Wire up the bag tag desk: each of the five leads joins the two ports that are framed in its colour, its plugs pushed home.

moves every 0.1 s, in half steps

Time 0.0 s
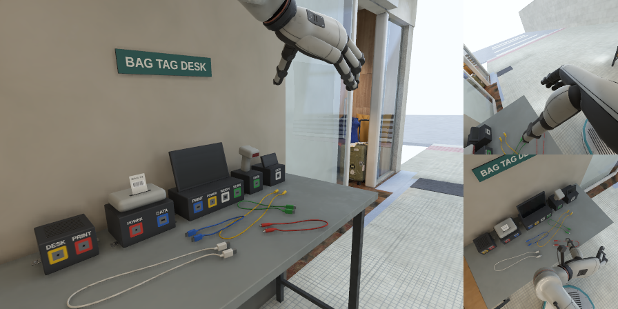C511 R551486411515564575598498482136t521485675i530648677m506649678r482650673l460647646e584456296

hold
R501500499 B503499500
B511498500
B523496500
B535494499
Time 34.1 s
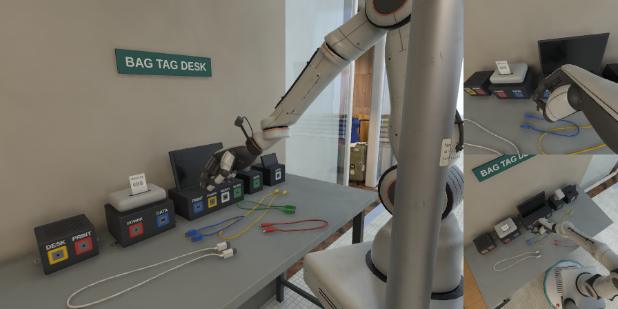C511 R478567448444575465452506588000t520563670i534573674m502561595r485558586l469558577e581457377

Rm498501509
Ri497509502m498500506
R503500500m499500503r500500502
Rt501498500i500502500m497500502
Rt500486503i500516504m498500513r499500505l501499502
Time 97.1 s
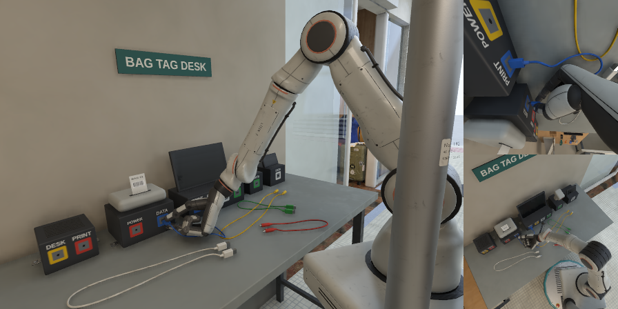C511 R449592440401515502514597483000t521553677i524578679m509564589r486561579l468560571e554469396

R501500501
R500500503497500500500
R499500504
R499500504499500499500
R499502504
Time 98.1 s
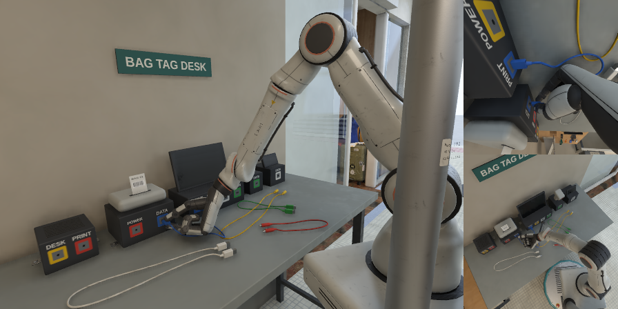C511 R448592441401515502515597481000t520554677i524578679m509564589r486561579l469560572e554469397

Rt504524492i504475491
R501500499t504525491i504474490
R507500493
R507498493t504523492i504476490
R506498497t503516495i503482494
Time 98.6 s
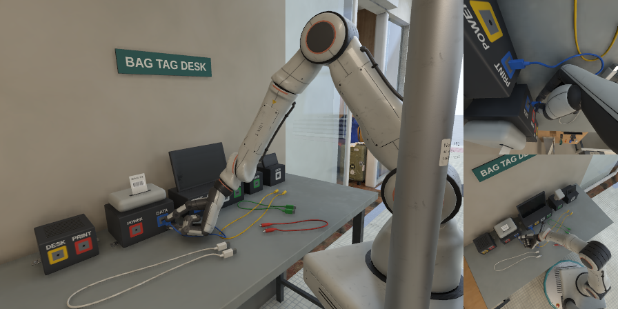C511 R449592440401515502515597481000t520554677i523578679m509564589r486561579l469560572e554469396

R503500503t503512497i503487496
R499500504
R496500507i502486495
R495500506t502514496
R496500504
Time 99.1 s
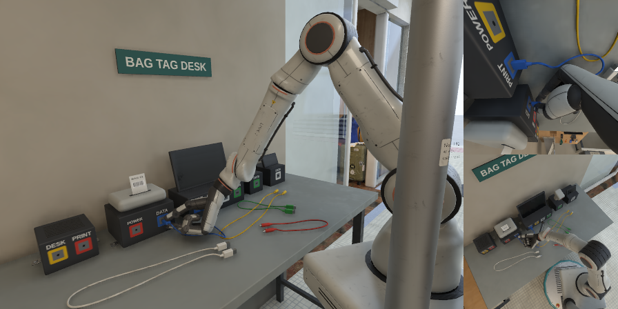C511 R448592441401515502515597481000t520553677i523578679m509564589r486561579l469560572e554469397

Rt503516495i503484495
Rt503518494i503481493
Rt504520493i504479492
Rt504523492i504475491
R496498504t505533487i506466485m500500501r500500501
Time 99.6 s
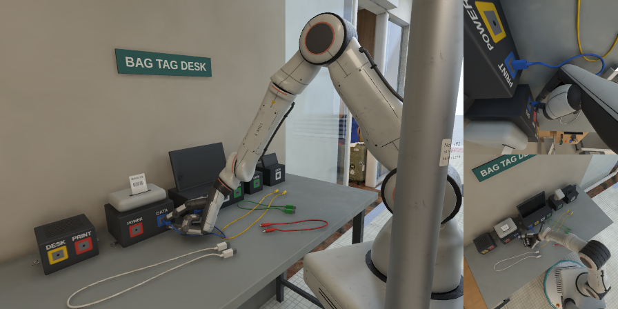C511 R448592441401515502515597481000t519554677i523578679m509564589r486561579l469560572e554469397

R493494507499502499500t506534486i507464484
Rt506535486
Rr499500499
hold
hold
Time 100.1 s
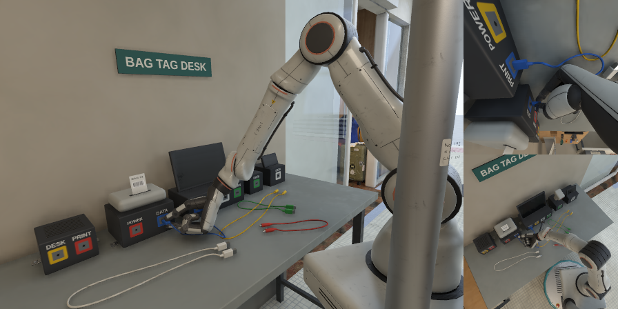C511 R448592442401517502516597480000t518555677i523578679m509564590r485561579l469560572e554469397

R490494507493502496500
R485490510486506489500
R482488513484508485500
R479488516485508486500
R481492515491504492500
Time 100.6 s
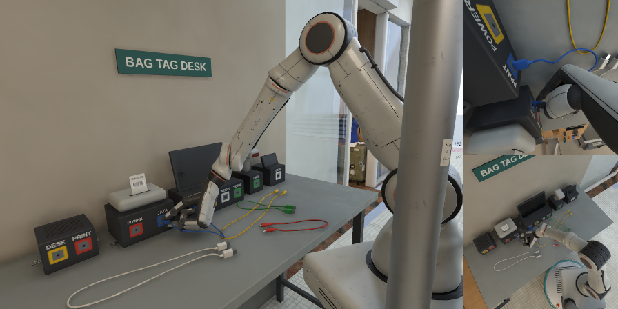C511 R447591443404527504525591467000t514559676i522580680m509564590r485561579l469560572e554469397

R486498509497502497500
hold
hold
R488494513
R485492516500500500500
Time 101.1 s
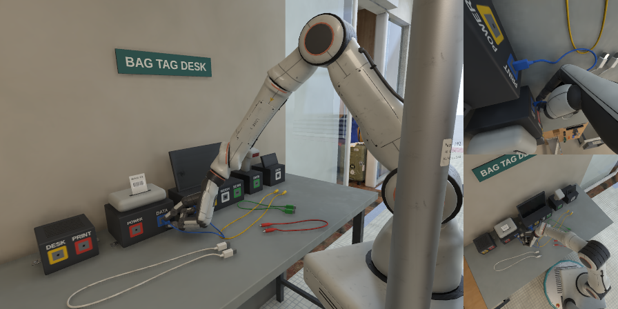C511 R447591443404528504525591466000t514559675i522580680m509564590r485561579l469560572e553469397

R485494516
hold
R488494510
hold
R488494510501502501500
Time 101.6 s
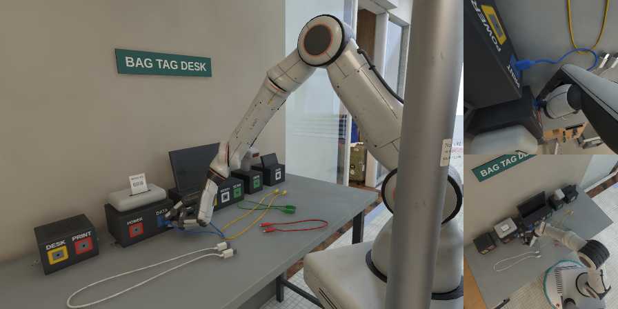C511 R446591444404529503526590465000t513560675i522581680m509564590r485561579l469560572e553470398

R485492513497504497500
R482490516494506495500
R483490515496504496500
hold
hold
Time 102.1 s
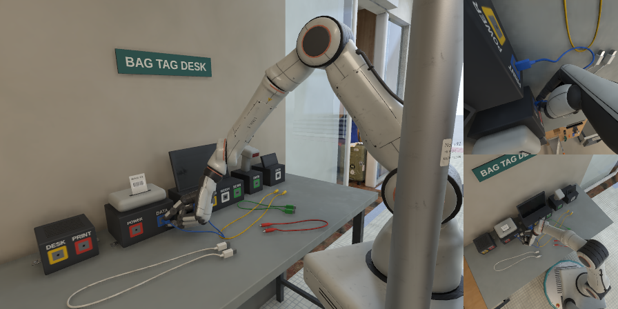C511 R446591444406533504529587461000t513562674i522582680m509564590r485561579l469560572e553470398

R489498506
R492502503
R496504499
R498506496t509521492i505469488
R500506494t503508498i502490497
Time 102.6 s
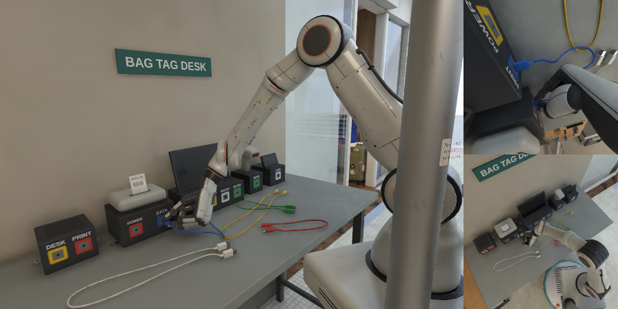C511 R446591444405532504528588461000t514561675i533577680m509564590r485561579l469560572e553470398

R500504497t498500500i496502500l500500501
R503502494t499498500i490508501l500500501
R505500491t502499500i496505501l501500500
R512500493t501499500i498503500l501500500
R518500495t501500499
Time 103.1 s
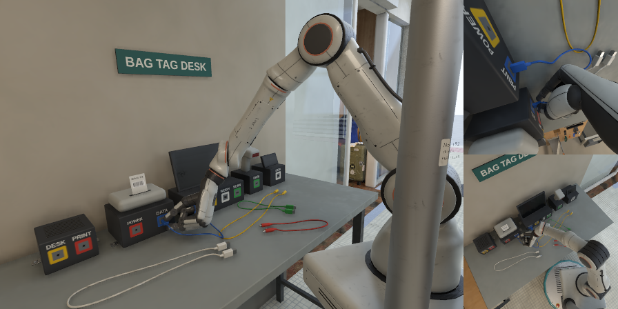C511 R448592443405532505528588462000t512557675i523584681m509564590r485561579l468559572e553469397

R518498498t504492500i498506498m500500503r500499502l500499502
R514496500t507486501i498507498m500498509r501497509l501497507
R523492499t507489501i499505498m500499506r500498506l501498505
R535486495t505494501i500501499m499498509r501496506l502498507
R549478483i500499500m499499507r500497505l501499506
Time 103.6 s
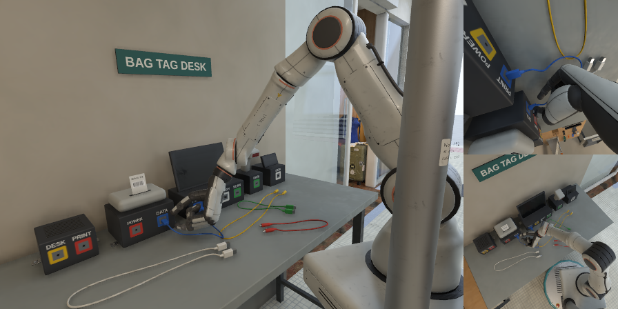C511 R455589442405532505528588462010t520545676i522589678m509562600r486557588l469556580e557467395

R554478471499500499500i500499500m500498506
R543484472m500500503r500500503
R525492479499498499500m500500502r500501502l501500501
R510498490499498499500i500499500r500501502
Rr500501502
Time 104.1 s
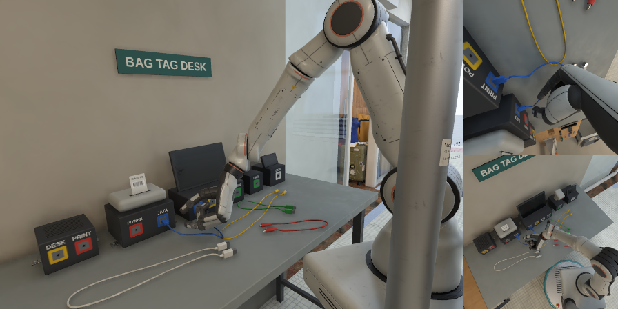C511 R463586436406533504529587461009t521545676i522589678m509561605r486556593l470556584e565462390

hold
hold
R501500499 B500501500
B497507500
B491518500
B484531500
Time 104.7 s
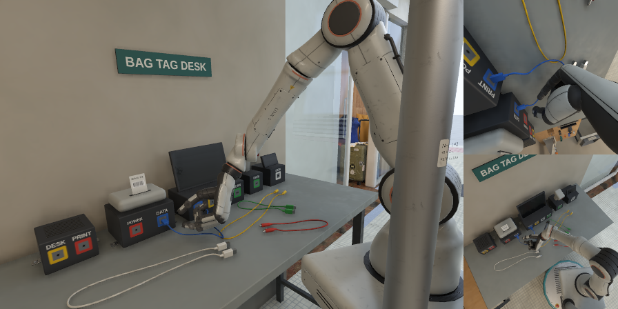C511 R460586434406533504529587461009t521545676i522588678m509561605r486557593l470556584e562462387

B479542501
B476549501
Rm499501501 B474553500
B474554500
B475551501
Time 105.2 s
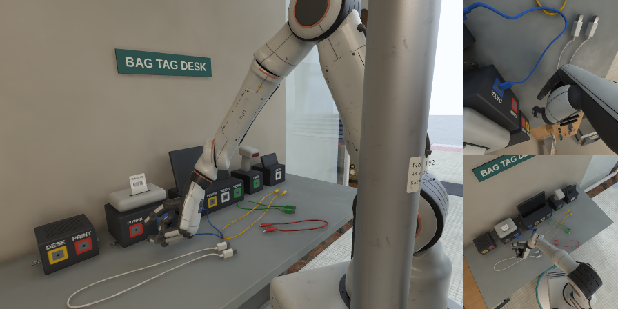C511 R439586417406533504529587461009t521545676i522588678m509562605r486557593l470556584e539462369

B478545501
Ri501500500 B482537500
B487527500
B493514500
hold
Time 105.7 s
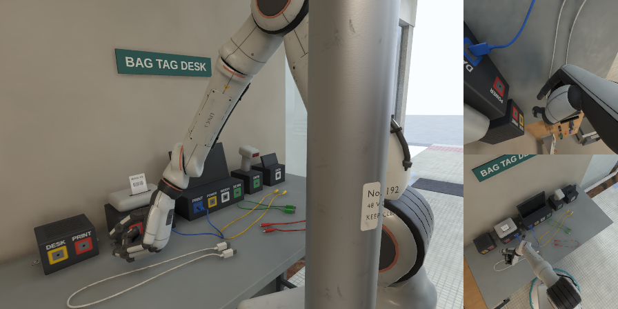C511 R421586402406533504529587461009t521545676i523588678m508562606r486557593l470556584e524462356

hold
hold
hold
hold
hold
R503502503503498500500
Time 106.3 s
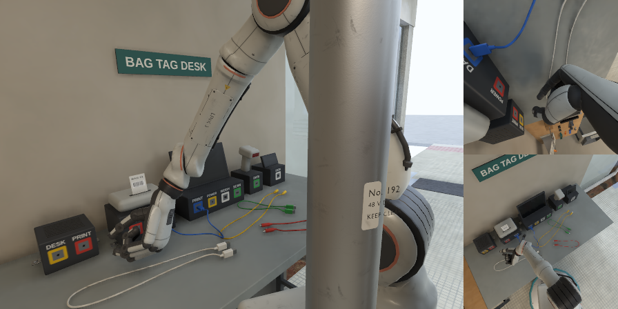C511 R422586403406533503529587461009t521545676i523588678m508562606r486557593l470556584e524462356

R504504504504498498500
R507506507508496497500
R509508511511492497500
R513510515514490494500
R515512519517490494500
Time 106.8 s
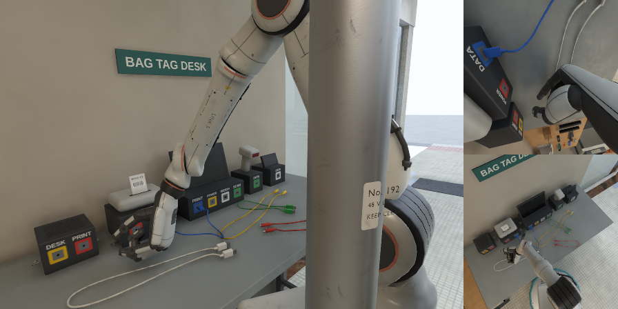C511 R424588405407536501534589470009t521545676i523588678m508562606r486557593l470556584e524463357

R515514522521488492500i499500500
R516516526524486492500
R517514532528482491500
R518514536531480491500
R518512539532480489500
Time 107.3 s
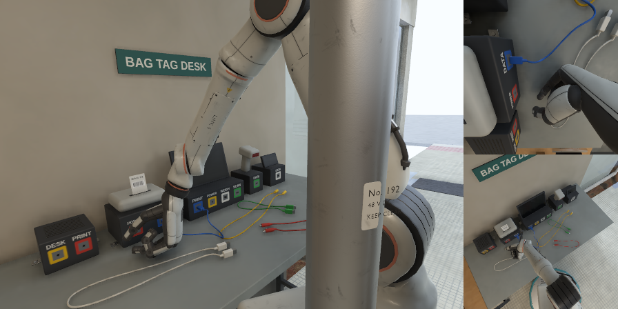C511 R429593414410544495544590502009t521545676i522588678m508562606r486557593l470556584e523463358

R518510545535478489500
R516506548538474489500
R516504550541472489500
R514502552542470487500i501500500
R510498553545466487500i500500499
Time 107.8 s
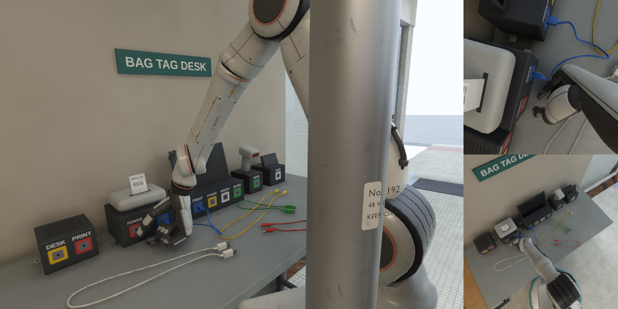C511 R433595425417555489547579540009t521545676i523588678m508562606r486557593l470556584e523464359

R505492556548462487500
R499486559551460487500i499500500
R492478561553456487500i499500501m501499499
R484468561555452486500
R474452569558448488500m500500498
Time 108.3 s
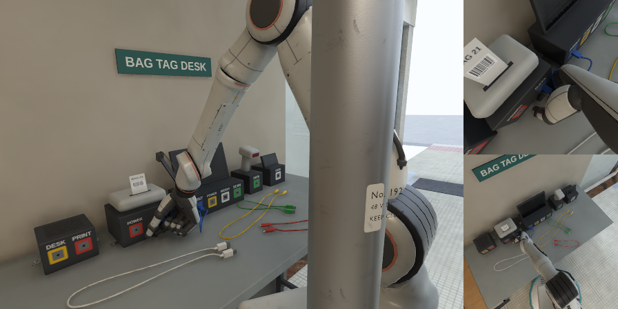C511 R436598435432572486529544585005t521545676i523581676m509561606r486557593l470556584e522465361

R457430578563442491500
R499502501500500500500i498511503m500502499 B500500500
Ri497512503
Ri497514503m500502499
Ri497515503
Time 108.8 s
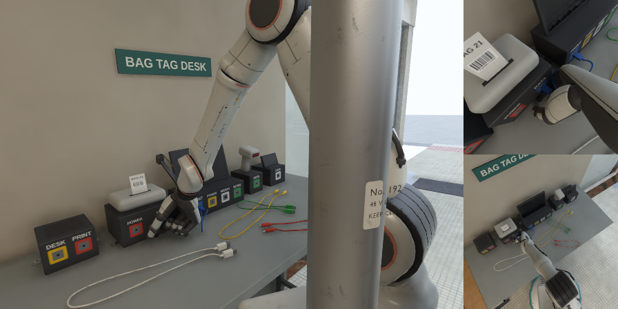C511 R437598435431571487528543586005t521545676i523580676m509561606r486557593l470556584e521465361

R500502506i497517504
R500502506t500502501i497514504
R502500504506492497500t500505500i498510503
R506498500513484495500t500506500i498509502m500500499
R514492494527472492500t501504500i499508503
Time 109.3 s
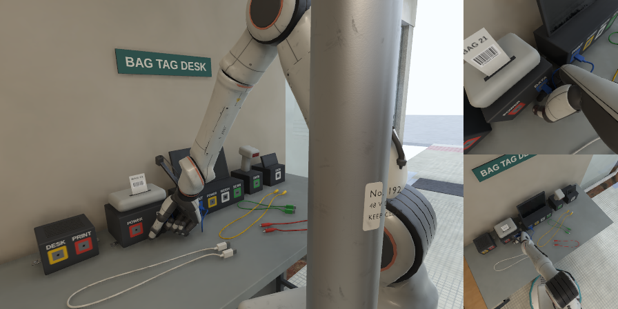C511 R437598435432572487525539589001t521549677i523581675m509562606r486557593l470556584e522465361

R522486491539460490500t501506498i500501501m500500498r500500499l500500499
R534480488551452490500t502516495i502489498m500500496r500501496l500500497
R542470487555454494500t503525490i504477494m500499495r500500496l501500496
R538464480550456503500t502524490i504475492m500500495r500500496l501501496
R529462481544456508500t501514494i505472490m500500495r500500496l501501496
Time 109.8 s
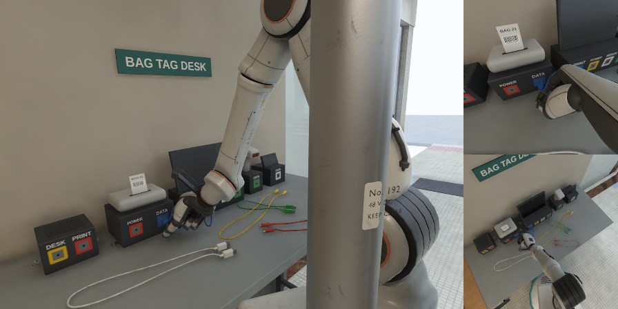C511 R447596430438577489485502599000t524568670i523582676m509562600r486557589l470556580e528463359

R526462481541450511500t501509496m500500496r500500496l501501497
R532474481529448516500t501512495i505474490m500500496r500501496l500501497
R532476481522442521500t501514494i505474490m500500496r499501496l500501497
R535480480516440521500m500500496r499501496l500501497
R535488483513436518500t497487505i497505501m500500508r500499506l500498506
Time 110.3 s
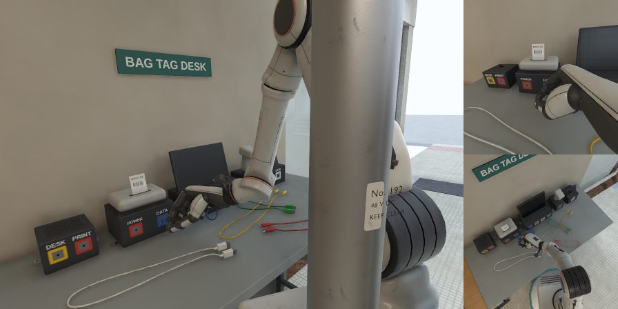C511 R453589424434572477446476581000t525566672i526580677m509562594r486558583l470558575e534465369

R532490486515434514500t496487505i496502501m499500512r500499511l500497509
R527490489517434511500t498500500i499492497m499500508r500500508l501498507
R521488489517434508500t499495502i499502501m500500504r500501504l501500504
R517490491519434504500t500499501i500502501m500500501
R515490492521434501500t500508498i501493498m500500498r500500499l500501499
